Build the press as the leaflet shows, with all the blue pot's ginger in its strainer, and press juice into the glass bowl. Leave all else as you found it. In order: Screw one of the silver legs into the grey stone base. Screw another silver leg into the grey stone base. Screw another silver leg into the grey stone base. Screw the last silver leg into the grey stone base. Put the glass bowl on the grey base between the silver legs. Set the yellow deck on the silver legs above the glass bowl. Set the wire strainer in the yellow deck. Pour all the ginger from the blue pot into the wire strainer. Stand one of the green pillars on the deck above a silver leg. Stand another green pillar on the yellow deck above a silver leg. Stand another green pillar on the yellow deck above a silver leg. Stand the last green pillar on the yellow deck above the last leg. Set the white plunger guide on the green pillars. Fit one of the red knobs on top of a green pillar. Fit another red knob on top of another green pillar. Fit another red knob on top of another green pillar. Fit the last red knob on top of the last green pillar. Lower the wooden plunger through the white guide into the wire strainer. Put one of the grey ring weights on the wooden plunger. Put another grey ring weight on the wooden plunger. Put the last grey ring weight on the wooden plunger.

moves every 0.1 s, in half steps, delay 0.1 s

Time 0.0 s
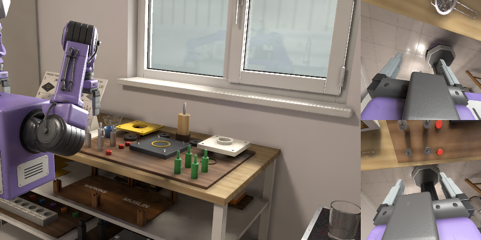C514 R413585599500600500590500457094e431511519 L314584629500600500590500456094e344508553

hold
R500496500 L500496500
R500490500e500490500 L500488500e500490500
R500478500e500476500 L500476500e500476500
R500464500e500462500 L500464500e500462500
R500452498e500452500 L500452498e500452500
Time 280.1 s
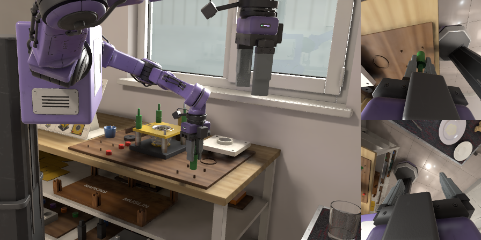C514 R538528421500600500512500401094e463489386 L518606552501600500424501435024e469541622

L434426612500458502500e402444584
L434428614500456502500e391442578
L432428613500456502500e382444567
L434428612500456502500
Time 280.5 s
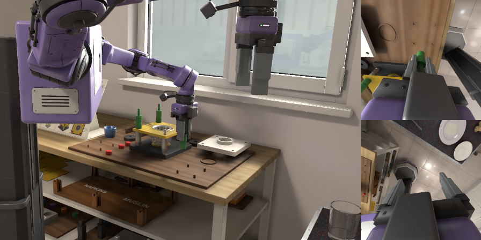C514 R538527422500600500512500401094e463489386 L508594570501600500441501419024e451531636

L433430610502458502500
L437434608502460502500
L446444592500466502500
L458458569500472502500
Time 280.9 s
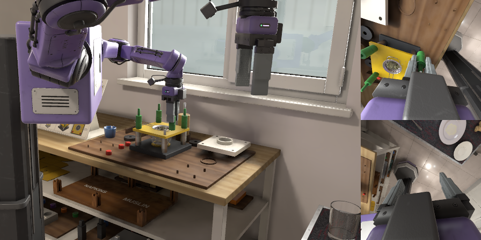C514 R537527422500600500512500401094e463489386 L497583588501600501461501408024e431523642

L473474542
hold
hold
hold
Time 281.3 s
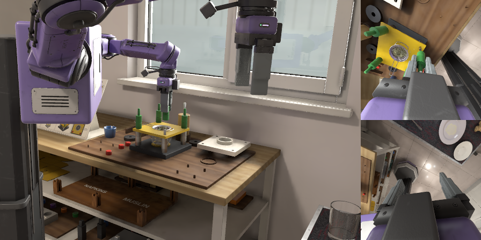C514 R537527422500600500512500401094e463489386 L493578595500600501470501404024e424521643

L500500502
hold
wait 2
L498518502500498498500
L498538502
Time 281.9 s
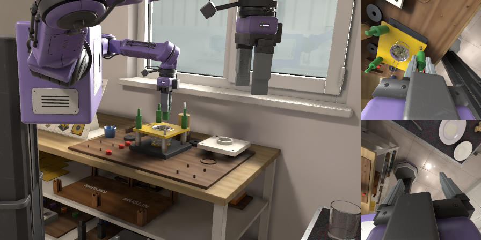C514 R537527422500600500512500401094e463489386 L493578595500600501471501404024e424521643

L496552503499500496500
L498552502
L498542502
L500530500
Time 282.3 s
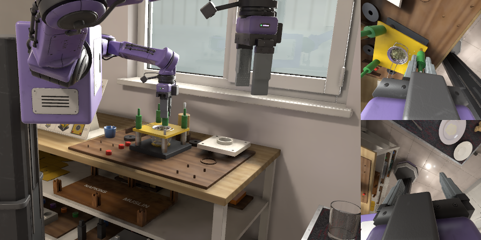C514 R537527422500600500512500401094e463489386 L493586596501600501471501404024e423522643

L500518500
hold
hold
hold
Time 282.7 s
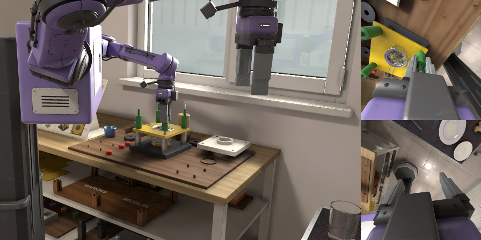C514 R538527421500600500512500401094e463489386 L493589596502600500471501404024e423522643

hold
L498510500
L498520500
L498526500
L500526502
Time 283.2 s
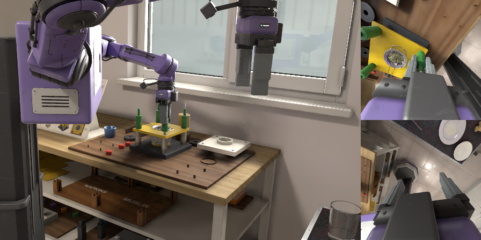C514 R538527421500600500512500401094e463489386 L493591595502600500471501404024e424522642

hold
hold
hold
hold
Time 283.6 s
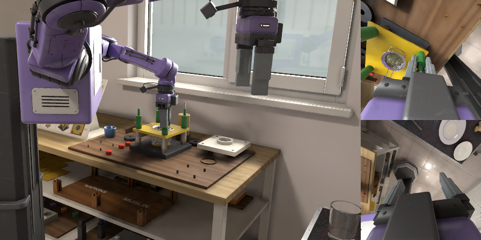C514 R538527421500600500512500401094e463489386 L493594595502600500471501404024e424523642

L498502500502500502516
hold
hold
L500500500500500500500
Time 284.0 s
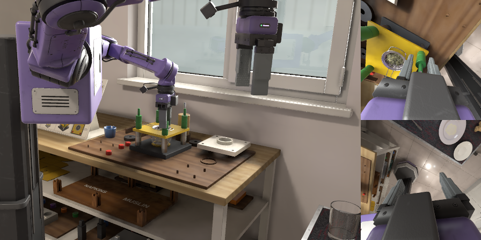C514 R538527422500600500512500401094e463489386 L493594596501600501471502404040e424523642

L500488500
L500468500
R500500500 L515458505
L546460516
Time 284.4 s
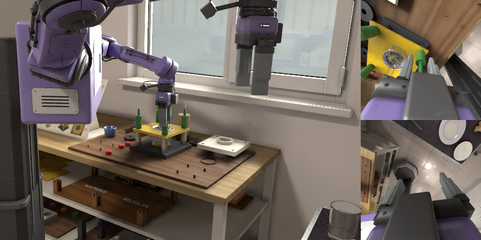C514 R538527422500600500512500401094e463489386 L493590596502600501471501404040e424522642

L578482526500500500540
L602510536498500500540e573522490
L615532539498500500535e583530486
L622544542
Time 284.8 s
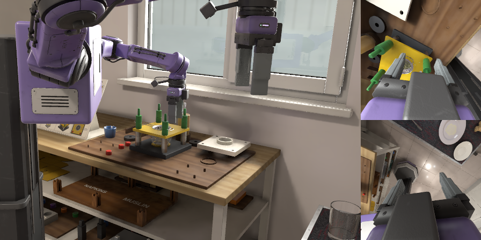C514 R537527421500600500512500401094e463489386 L505589600501600501471501404083e431523642

L624548542500498500500
L624548544
L624548542e594534460
L624548542e595538452
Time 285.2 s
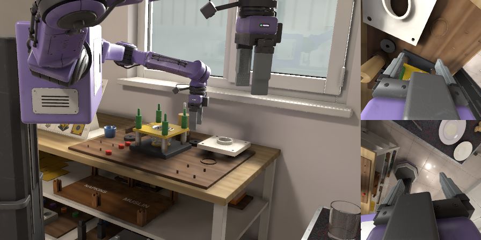C514 R537527422500600500512500401094e463489386 L528598608500600500471500404083e450530636

L622548542
L618548541500500500500
L605540537
L587532530
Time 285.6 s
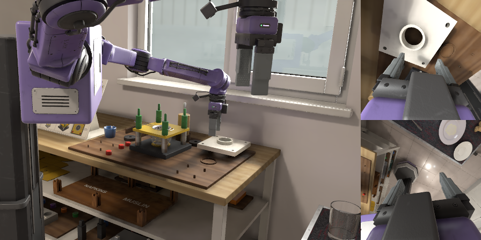C514 R538527422500600500512500401094e463489386 L548605615499600499472499404083e466535626

L559522521
L533512512
hold
hold
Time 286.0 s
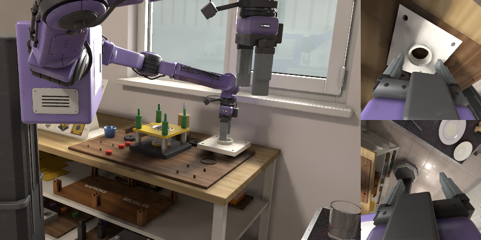C514 R538527421500600500512500401094e463489386 L555608617499600500472499404083e473536620

hold
hold
hold
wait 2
L498514500
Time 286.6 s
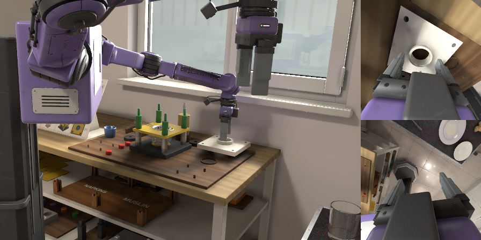C514 R538527422500600500512500401094e463489386 L555608617500600500472500404083e473536620

L500528502e500516492
L500538502500502500500e502520489
L500538500e502520489
L500526500
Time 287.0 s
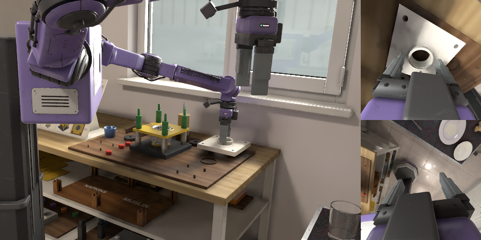C514 R538527422500600500512500401094e463489386 L555612617500600500471500404083e474539618

hold
hold
L500500500502500500460
L500500500502500500460
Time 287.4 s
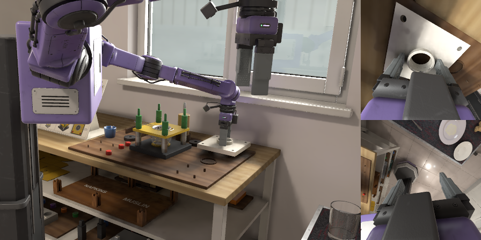C514 R538527422500600500512500401094e463489386 L555615618500600500471500404083e474540618

L500500500500500500460
L500500500500500500490
L500500500500500500490
L500500500500500500490
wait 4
L500482500
L498462498
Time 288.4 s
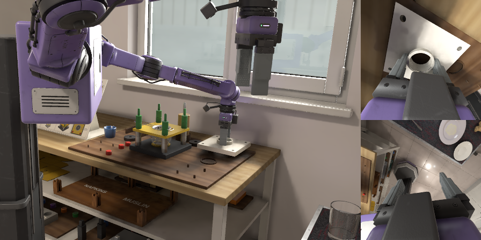C514 R538527422500600500512500401094e463489386 L555615617500600500471500404067e474540618

L495428497
L487404494e478464533
L480384492e472462536
L473374489
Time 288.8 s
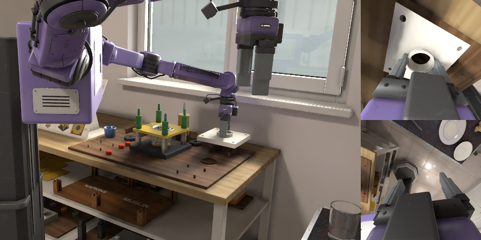C514 R538527422500600500512500401094e463489386 L554602617500600500471500404067e471535623

L471370489
L470372489
L470376489
L471384489e475458521
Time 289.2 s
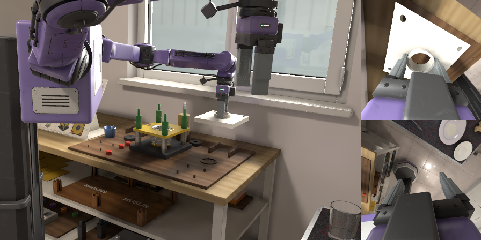C514 R538527422500600500512500401094e463489386 L549581615500600500471500404067e466526628

L476402490e486472513
L482426493500500500500e491480508
L489452496e493484505
hold
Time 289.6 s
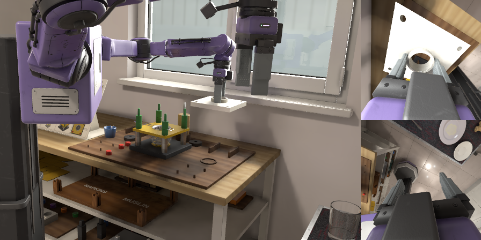C514 R538527422500600500512500401094e463489386 L546568614500600500471500404067e464522630

hold
hold
hold
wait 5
B500500504
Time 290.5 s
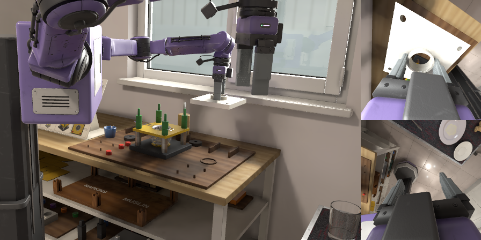C514 R538527422500600500512500401094e463489386 L545567614500600500471500404067e463522630

B500500515
B500500531
R499498504 L496496503 B500500546
R499498506 B500500558
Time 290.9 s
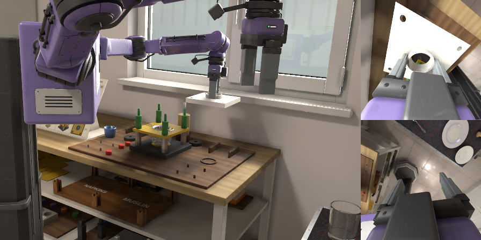C514 R544528432500600500521500402094e473489391 L536567624500600500479500402067e453521634

R499498506 L496496504 B500500566
L496496502 B500500570
B500500570
B500500566
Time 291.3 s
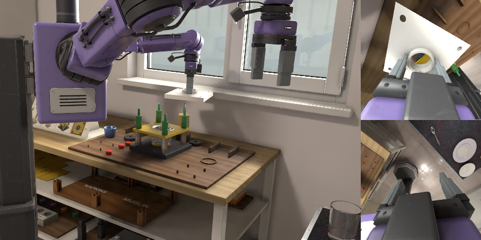C514 R557527461500600500540500408094e495489406 L509567647500600500499500400067e426521639

L498496498 B500500559
B500500548
L500496498 B500500534
B500500518
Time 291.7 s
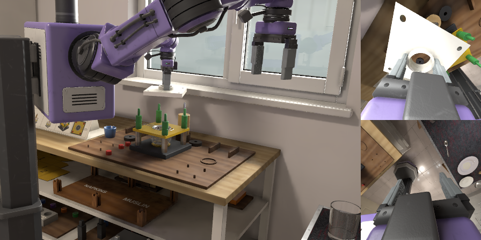C514 R562527483500600500553500415094e510489419 L487567660500600500514500401067e406521640

R501500494 L503494495
R502500492 L506494493
hold
R499500496
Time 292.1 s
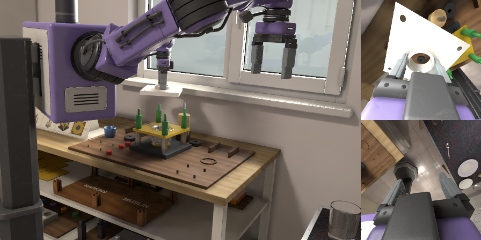C514 R562527484500600500554500416094e510489420 L486567660500600500515500401067e405521640

hold
hold
hold
hold
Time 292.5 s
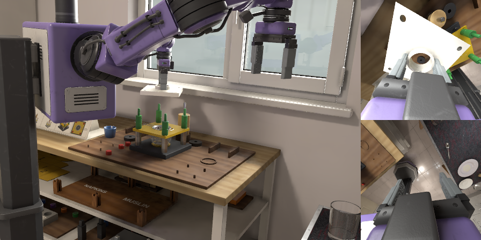C514 R562527484500600500554500416094e510489420 L486567660500600500515500401067e405521640

L501498482500506500500
L502500461500512500500
L502504436500522500500
L503506418500528500500
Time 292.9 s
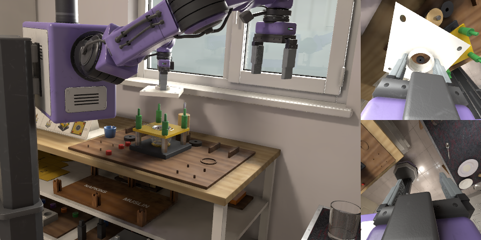C514 R562527484500600500554500416094e510489420 L487568656500600500509500400067e404521640

L504508406500532500500
L504508400500534500500e498512499
L504508400498534499500
L504508400498534499500
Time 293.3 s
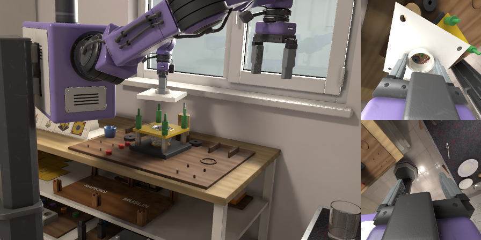C514 R562527484500600500554500416094e510489420 L487569640500600501490501400067e404523640

L505508402498534499500
L505508404500532500500
L504510416500528500500
L503510435500522500500
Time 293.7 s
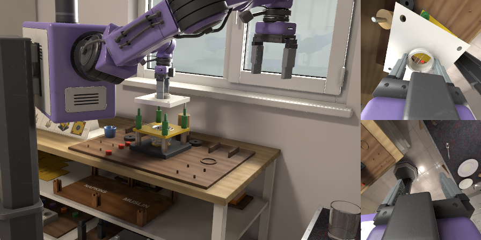C514 R562527484500600500554500416094e510489420 L488572624500600500472501404067e406523640

L501508459e509510498
hold
L500498494500502500500
hold
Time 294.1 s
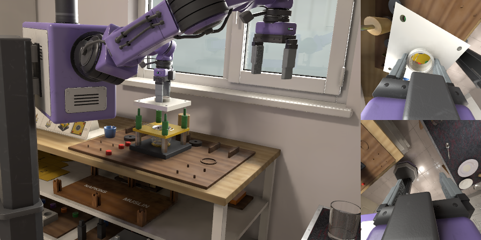C514 R562528484500600500554500416094e510489420 L488573619500600500467500406067e407525639

hold
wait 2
L498504499499500502500
L498512501
L498518501
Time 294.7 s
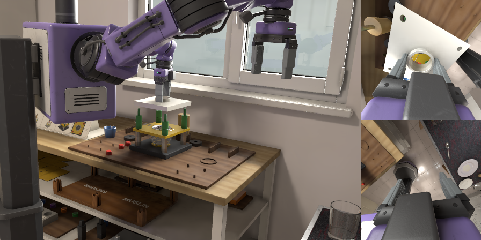C514 R562527484500600500554500416094e510489420 L488573619500600500466500406067e407525639

L500518500
L500516500500502500500
L501514498
hold
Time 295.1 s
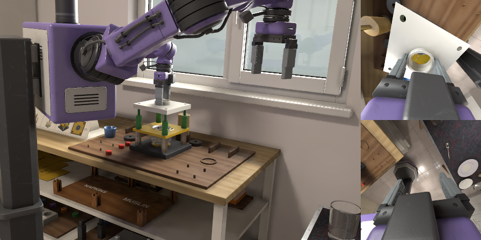C514 R562527484500600500554500416094e510489420 L488577619499600500466500406067e407526639

hold
hold
hold
L498512499
L498526499
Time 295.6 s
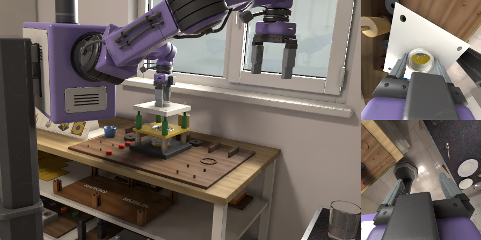C514 R562527484500600500554500416094e510489420 L488578619499600500466500406067e407526639

L498536499
L500532500
L500520500e501514498
hold
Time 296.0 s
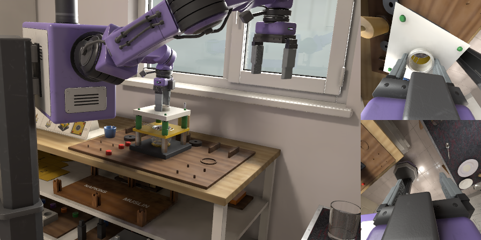C514 R562527484500600500554500416094e510489420 L488584619499600500466500406067e407529639

hold
hold
hold
L500498500
hold
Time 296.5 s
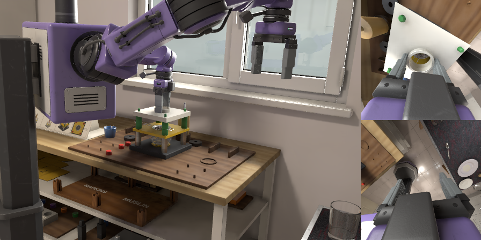C514 R562527484500600500554500416094e510489420 L488584619499600500466500406067e407529639

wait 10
L500500500500500500515
hold
hold
hold
